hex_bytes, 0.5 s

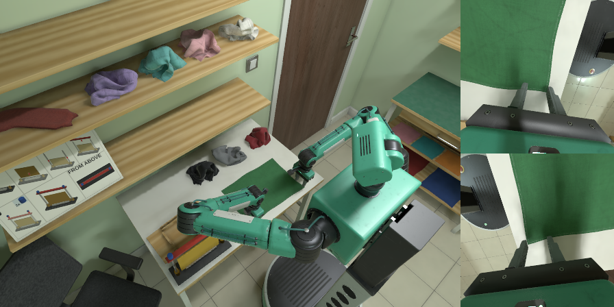R 373 1367 915, 1 100 -1, -61 1 79, 41. L 95 1371 705, -2 100 -1, 60 0 -80, 41. Base. Camera 1405, -1 77 63, 100 1 0

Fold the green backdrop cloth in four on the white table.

8067FE8EE8008008009FA7FF8008F2800800800A0F800800800
